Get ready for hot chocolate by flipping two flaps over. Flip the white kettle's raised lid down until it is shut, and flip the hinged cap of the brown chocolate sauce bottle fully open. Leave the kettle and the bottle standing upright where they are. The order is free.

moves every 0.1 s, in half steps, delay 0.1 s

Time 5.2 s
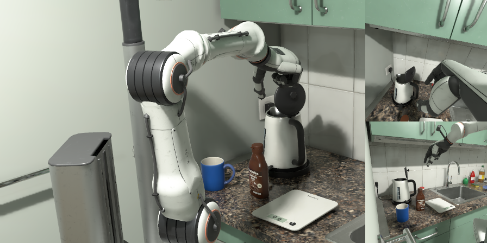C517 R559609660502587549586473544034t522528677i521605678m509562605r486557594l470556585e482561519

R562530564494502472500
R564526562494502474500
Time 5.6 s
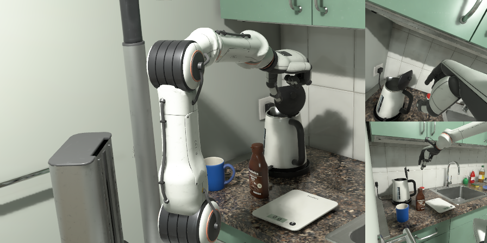C517 R573616674519588543580461546034t522528677i521605678m509562605r486557594l470556585e491560535

R562520560488510473500
R556514560488512471500
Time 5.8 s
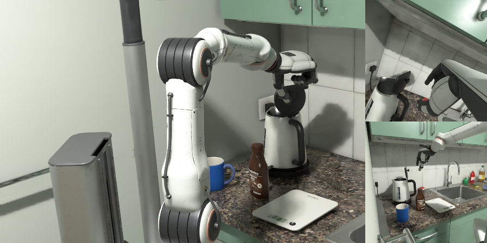C517 R580618680528589537577456546034t522528677i521605678m509562605r486557594l470556585e495561545

R545506551492512473500
R531498540495512478500
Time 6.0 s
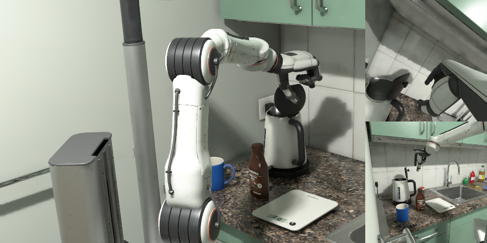C517 R586619686538587532575451545034t522528677i521605678m509562605r486557594l470556585e498563553

R520496527497510482500
R511496519499506486500
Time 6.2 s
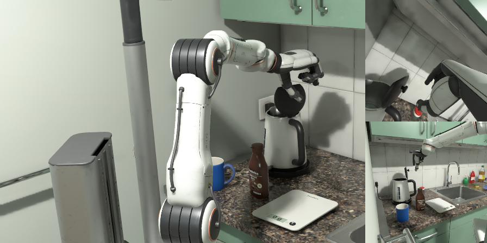C517 R589619690544585529573447543034t522528677i521605678m509562605r486557594l470556585e499564557

R505498508501504490500
hold
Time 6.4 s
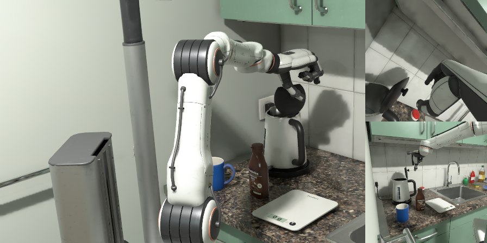C517 R589618691548583528572445542034t522528677i521605678m509562605r486557594l470556585e500565559

R500498498
hold
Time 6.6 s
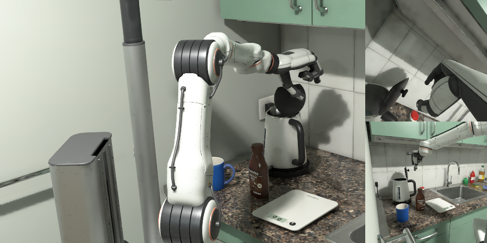C517 R590618691548583528572444542034t522528677i521605678m509562605r486557594l470556585e500565559

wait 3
R500498494
hold
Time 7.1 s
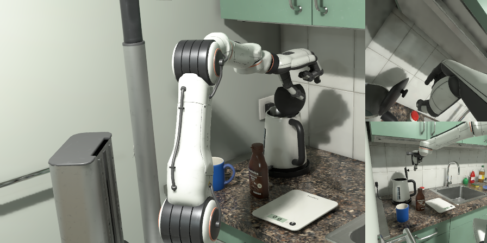C517 R590618691548583528572444542034t522528677i521605678m509562605r486557594l470556585e500565559

R500498496
hold
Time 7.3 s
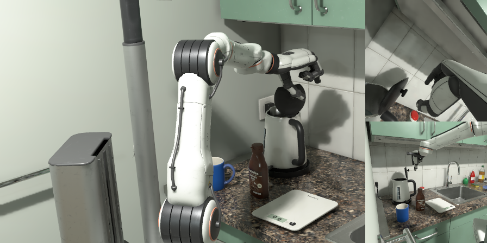C517 R590618691548583528572444542034t522528677i521605678m509562605r486557594l470556585e500565559

hold
R494496506
R487494513
